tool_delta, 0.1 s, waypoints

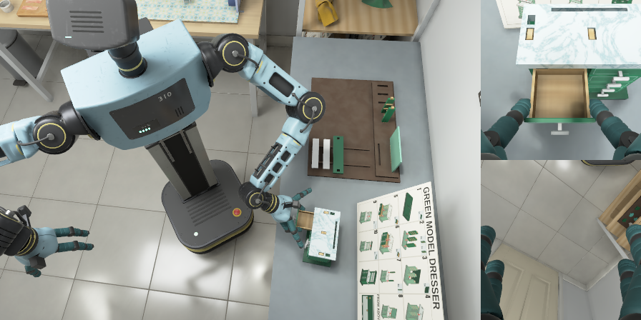R -494 823 147, 0 100 0, 89 0 46, 112, tips 19 -66 131, 19 66 131, -19 66 131, -19 -66 131. L 123 1136 303, 74 65 -16, -22 1 -98, 112, tips 18 92 115, 19 -92 115, -19 -36 132, -19 34 133. Base. Camera 1261, -7 91 42, 100 7 0

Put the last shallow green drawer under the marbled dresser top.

R500500500500500500500 L510500511501501498499t499501500i500500500m500515498r500484498 B500500500
